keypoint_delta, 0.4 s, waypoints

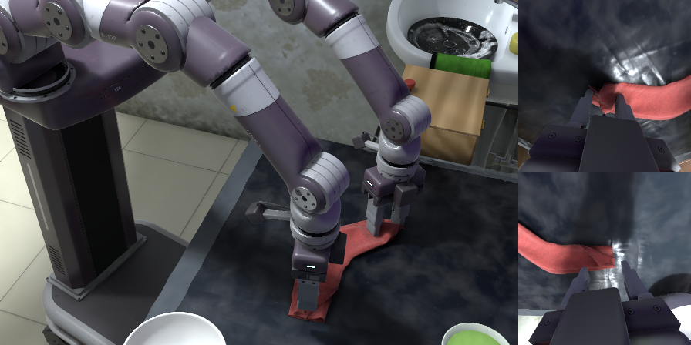R 83 799 645, 1 100 5, -18 5 -98, 59. L 232 852 829, -2 100 -6, -91 -4 -42, 42. Base. Camera 867, 0 66 75, 100 0 0

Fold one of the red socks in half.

R500500500 L491503496511501506484500494 B500500500
